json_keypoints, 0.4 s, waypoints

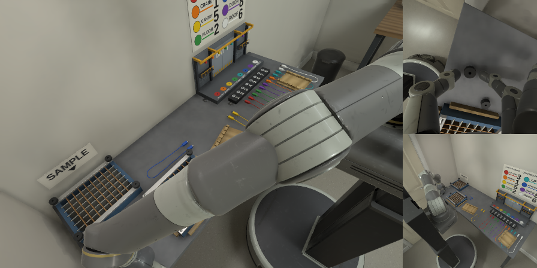R 408 615 833, 3 0 -100, 96 26 3, 37, tips 0 -31 176, 30 122 159, 0 29 178, -30 125 157. Base. Camera 165 565 1556, 43 -47 -77, -79 -61 -7
{"arm": {"points": [404.9, 615.1, 952.6, 380.8, 607.7, 831.9, 435.7, 622.8, 833.5], "thumb": [0.0, -31.5, 176.1], "index": [30.3, 122.4, 159.1], "middle": [0.0, 28.8, 178.2], "ring": [-30.3, 124.9, 156.9]}, "base": [0.0, 0.0, 0.000]}

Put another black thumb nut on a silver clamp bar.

{"arm": {"points": [405.2, 614.8, 946.2, 381.4, 608.1, 825.4, 436.0, 623.1, 827.1], "thumb": [0.0, -31.6, 175.8], "index": [30.3, 125.8, 155.8], "middle": [0.0, 29.1, 178.4], "ring": [-30.3, 124.3, 156.4]}, "base": [-0.1, 0.0, 0.000]}
